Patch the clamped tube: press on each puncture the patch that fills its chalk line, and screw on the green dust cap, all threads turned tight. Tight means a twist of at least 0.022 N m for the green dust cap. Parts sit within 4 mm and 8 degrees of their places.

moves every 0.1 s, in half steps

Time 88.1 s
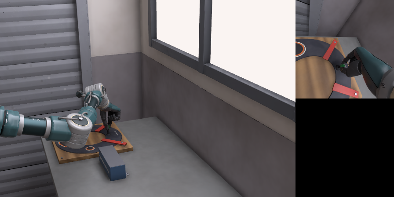C520 R449688673500600500547500588001t515534625i518556626m507544572r490541565l479539558e433647569

Rt502500500i498500500
Rt501497500i499503500
Rt500496500i499504500
Rt498497499i501503499
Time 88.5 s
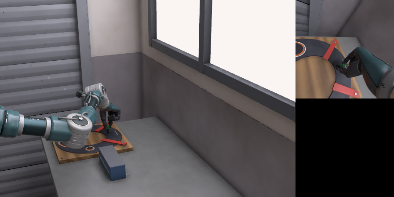C520 R449688673500600500547500588005t517532625i516559626m507544572r490541565l479539558e433647569

Rt494499500i506501500
Rt490502500i510498500
Rt490505500i510495500
Rt494506499i505494499
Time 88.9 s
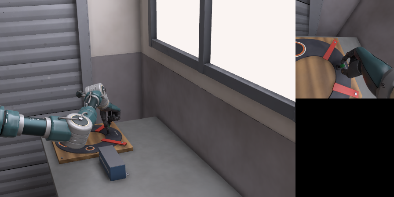C520 R449688673500600500547500588004t507532624i526558626m507544572r490541565l479539558e433647569

Rt502509499i499492498
Rt508511498i495489497
Rt509511498i494488496
Rt510507499i495491497
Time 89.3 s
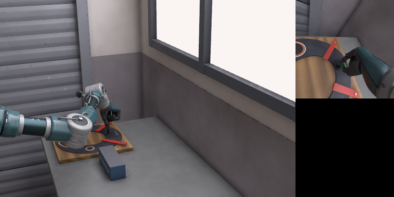C520 R449688673500600500547500588000t508538624i525553625m507544572r490541565l479539558e433647569

hold
Rt510508498
Rt510509497i497490496
Rt510510496i497489495
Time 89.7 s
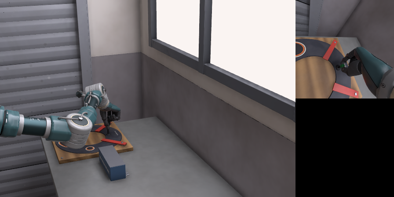C520 R449688673500600500547500588000t510536625i523555626m507544572r490541565l479539558e433647569

Rt509511496i496488495
hold
Rt507513496
hold
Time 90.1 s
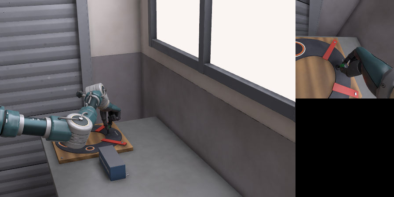C520 R449688673500600500547500588000t515535625i516556626m507544572r490541565l479539558e433647569

Rt502498500i500502500
Rt502495500i500505500
Rt500495500
Rt496497500i504502500
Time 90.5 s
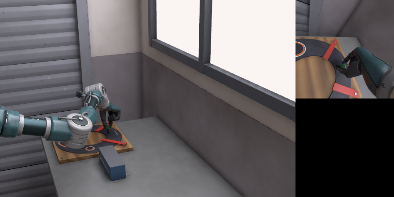C520 R449688673500600500547500588006t517531625i516560626m507544572r490541565l479539558e433647569

Rt491501500i508499500
Rt489504500i510496500
Rt492506499i507494499
Rt499508499i502493499
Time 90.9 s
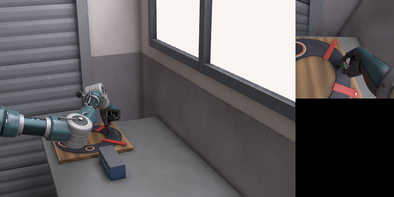C520 R449688673500600500547500588002t506533625i527557626m507544572r490541565l479539558e433647569

Rt506510498i496490497
Rt509512498i494488496
Rt510507499i495491497
hold
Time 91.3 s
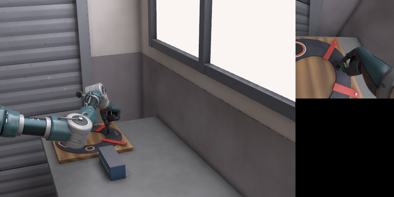C520 R449688673500600500547500588000t508538624i524554626m507544572r490541565l479539558e433647569

hold
Rt509509497i497490496
Rt509510496
Ri496489495
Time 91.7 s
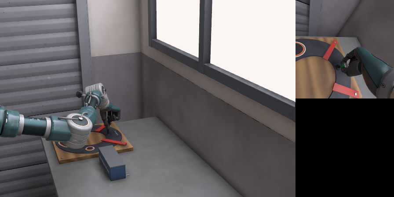C520 R449688673500600500547500588000t512535625i522555626m507544572r490541565l479539558e433647569

Rt508512496i497488495
hold
Ri500487495
Rt502499500i499501500
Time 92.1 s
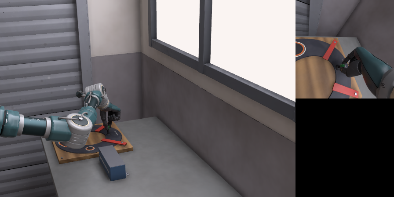C520 R449688673500600500547500588001t516534625i517556626m507544572r490541565l479539558e433647569

Rt501496499i499504499
Rt501496499i500504499
Rt498497500i502503500
Rt492500500i506501500
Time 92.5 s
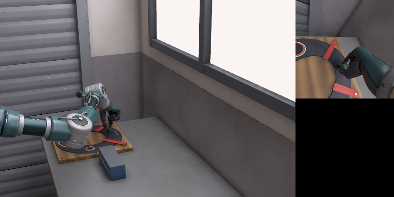C520 R449688673500600500547500588007t517530624i517560625m507544572r490541565l479539558e433647569

Rt489503500i510497500
Rt490505500i509495500
Rt496507500i504494500
Rt504509499i498491498
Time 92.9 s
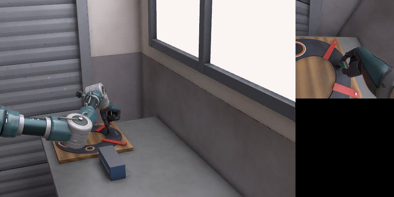C520 R449688673500600500547500588002t505533624i527557625m507544572r490541565l479539558e433647569

Rt509512498i494488496
Rt511508499i495490497
R497500499
Rt510507498i497491496
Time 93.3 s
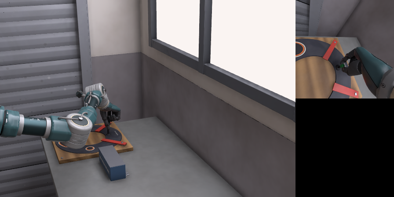C520 R449688673500600500547500588000t509537625i524554626m507544572r490541565l479539558e433647569

Rt509508497i496490495
Rt509509496i496489495
Rt509510496i496489495
Rt510511496
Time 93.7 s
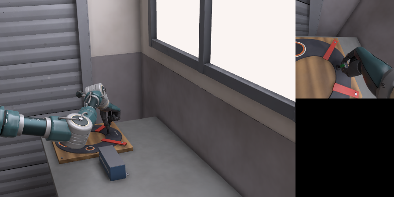C520 R449688673500600500547500589000t510536624i520555626m507544572r490541565l479539558e433647569

Ri498488495
hold
Rt506498500i499500500
Rt505496500i499503500
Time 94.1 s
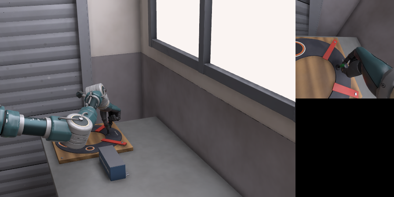C520 R449688673500600500547500589000t512535624i516556625m507544572r490541565l479539558e433647569

Rt505494500i499505500
Rt501496500i500503499
Rt495498500i505501500
Rt490502500i509498500
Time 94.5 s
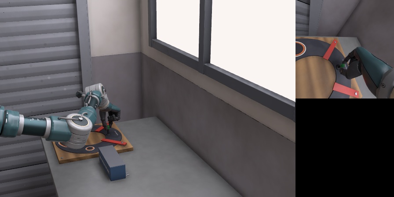C520 R449688673500600500547500588007t515530624i517560625m507544572r490541565l479539558e433647569

Rt489505500i510496500
Rt493506500i506494500
Rt501508500i500492499
Rt508511499i496489497
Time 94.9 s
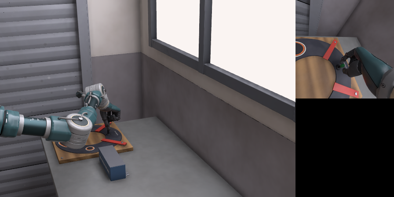C520 R449688673500600500547500588000t505536624i526555625m507544572r490541565l479539558e433647569

Rt510512498i495487496
Rt510507499i496491497
hold
Rt509507498i495491496
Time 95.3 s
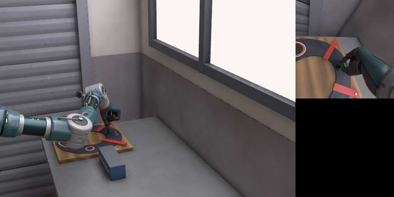C520 R449688673500600500547500588000t509538625i524553626m507544572r490541565l479539558e433647569

Rt509508497i495490495
Rt510509496
Rt511510496i497489495
hold
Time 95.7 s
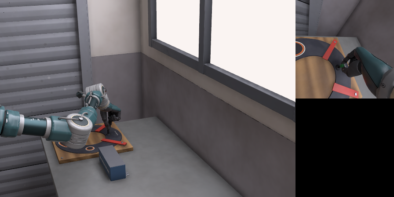C520 R449688673500600500547500588000t511538623i518556626m507544572r490541565l479539558e433647569

hold
Rt509510497
Rt506507497i500490496
Rt506499500i499498499
Rt506493501i498504500
Rt506493501i499505500
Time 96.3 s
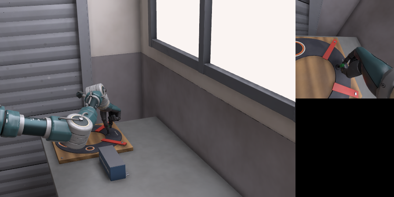C520 R449688673500600500547500588003t515533624i516559626m507544572r490541565l479539558e433647569

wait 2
Rt499499500
Rt500501500
Rt499501500i500501500m500500501
Rt499501500i500502500m499500502r500499501l500500501
hold
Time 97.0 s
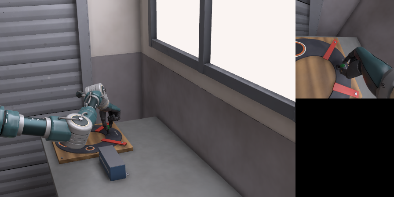C520 R449688673500600500547500588007t516531624i516561625m507544573r490541565l479539558e433647569

R498494501t499496500i500505500
R498474501t499493500i499508500r500500501
R495452498502500499500
R489428487506500498500
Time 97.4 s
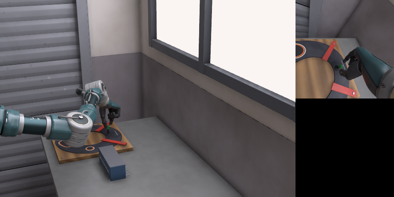C520 R449685673500600500547500588015t515526624i515567625m506544574r490540566l478539559e434645569

R480422469511500494500
R468436444521500488500
R459460424528500483500
R455476414530500484500
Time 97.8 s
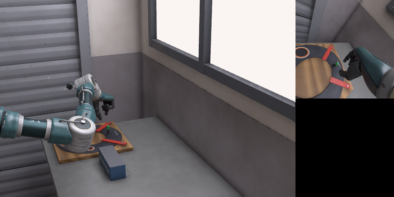C520 R443670663508599514546484587018t515524624i515570625m506544574r490540566l478539559e438646554

R455482419530498484500e503536394
R459488430527498486500e497532405
R463490441521500488500
R469494452518500491500
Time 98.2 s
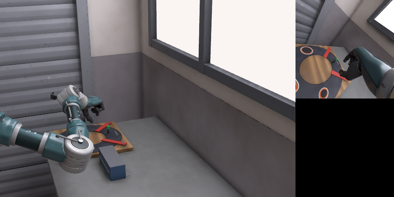C520 R436667649518593533543462582018t515524624i515570625m506544574r490540566l478539559e438653535

R475494462514500493500
R483496472511500494500
R489496481507500495500
hold
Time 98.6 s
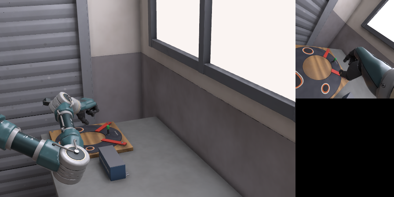C520 R432665642522588541541453578018t515524624i515570625m506544574r490540566l478539559e436657526

R495500498
R496500501
hold
hold
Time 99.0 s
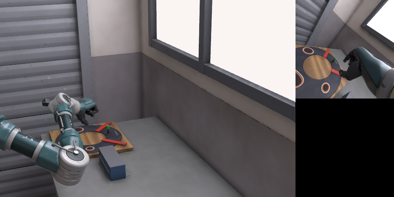C520 R432665642522588541541453578018t515524624i515570625m506544574r490540566l478539559e436657526

hold
hold
hold
hold
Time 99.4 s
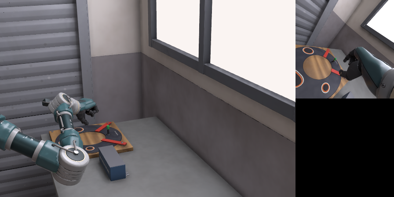C520 R432665642522588541541453578018t515524624i515570625m506544574r490540566l478539559e436657526

done
